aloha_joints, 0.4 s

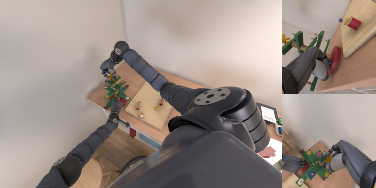R joints 37 26 -18 91 46 -84 -15, 601 -210 293, -1 0 -100, 81 58 -1, 15, tips 20 24 125, 18 63 124, 6 44 75, -10 41 66, -21 39 59. L joints 39 -11 -96 36 -64 -25 98, 549 -182 36, 63 -11 -77, -40 81 -44, 0, tips 21 -44 80, 16 -54 126, 6 -43 74, -10 -40 66, -22 -39 60. Torso joints 879. Base. Head -40 54. Camera 96 -42 781, 46 -38 -80, -64 -77 0
[0.688, -0.193, -1.678, 0.629, -1.113, -0.441, 1.706, 0.00, 0.021, -0.044, 0.080, 0.016, -0.054, 0.126, 0.006, -0.043, 0.074, -0.010, -0.040, 0.066, -0.022, -0.039, 0.060, 0.643, 0.454, -0.306, 1.587, 0.811, -1.460, -0.257, 0.15, 0.020, 0.024, 0.125, 0.018, 0.063, 0.124, 0.006, 0.044, 0.075, -0.010, 0.041, 0.066, -0.021, 0.039, 0.059, 0.879, 0.000, 0.000, 0.000, -0.698, 0.942]

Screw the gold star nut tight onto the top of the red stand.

[0.687, -0.253, -1.705, 0.503, -1.194, -0.408, 1.826, 0.00, 0.022, -0.045, 0.081, 0.016, -0.057, 0.127, 0.006, -0.043, 0.075, -0.010, -0.040, 0.066, -0.022, -0.039, 0.060, 0.583, 0.313, -0.322, 1.724, 0.209, -1.594, 0.465, 0.22, 0.016, 0.024, 0.124, 0.009, 0.076, 0.125, 0.006, 0.044, 0.075, -0.010, 0.041, 0.066, -0.021, 0.039, 0.059, 0.878, 0.000, 0.000, 0.001, -0.696, 0.941]
